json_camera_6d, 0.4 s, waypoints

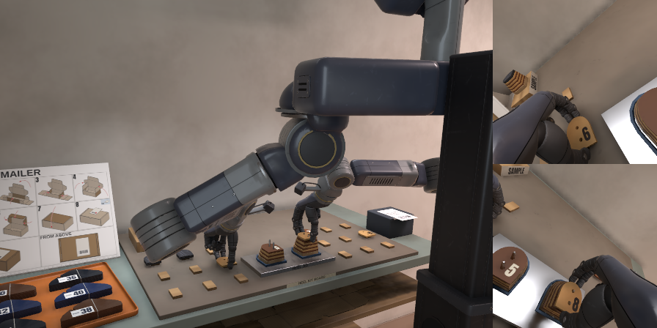R 175 205 1165, -1 98 20, -44 -18 88, 46, tips 15 14 125, 24 75 125, 6 75 126, -10 43 56, -22 42 51. L -60 269 1117, -2 98 20, 46 19 -87, 49, tips 15 -14 124, 24 -78 125, 6 -77 125, -10 -40 64, -21 -40 58. Base. Camera 497, 1 -98 -18
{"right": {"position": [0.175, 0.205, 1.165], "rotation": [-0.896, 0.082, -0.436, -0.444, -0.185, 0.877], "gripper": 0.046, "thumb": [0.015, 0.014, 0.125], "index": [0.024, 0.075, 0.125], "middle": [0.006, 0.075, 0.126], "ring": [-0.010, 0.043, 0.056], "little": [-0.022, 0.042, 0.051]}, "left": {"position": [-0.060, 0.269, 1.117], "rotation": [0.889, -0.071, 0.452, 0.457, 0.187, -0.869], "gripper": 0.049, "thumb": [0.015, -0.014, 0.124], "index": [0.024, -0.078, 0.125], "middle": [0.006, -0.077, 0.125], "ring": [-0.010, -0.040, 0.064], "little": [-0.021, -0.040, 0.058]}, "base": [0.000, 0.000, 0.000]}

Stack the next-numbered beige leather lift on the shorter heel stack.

{"right": {"position": [0.175, 0.205, 1.165], "rotation": [-0.896, 0.083, -0.436, -0.444, -0.184, 0.877], "gripper": 0.059, "thumb": [0.015, 0.007, 0.124], "index": [0.024, 0.084, 0.125], "middle": [0.006, 0.084, 0.126], "ring": [-0.010, 0.041, 0.057], "little": [-0.021, 0.041, 0.052]}, "left": {"position": [-0.060, 0.268, 1.117], "rotation": [0.889, -0.071, 0.452, 0.457, 0.187, -0.869], "gripper": 0.034, "thumb": [0.016, -0.037, 0.120], "index": [0.023, -0.066, 0.123], "middle": [0.006, -0.067, 0.122], "ring": [-0.010, -0.040, 0.060], "little": [-0.020, -0.040, 0.055]}, "base": [0.000, 0.000, 0.000]}
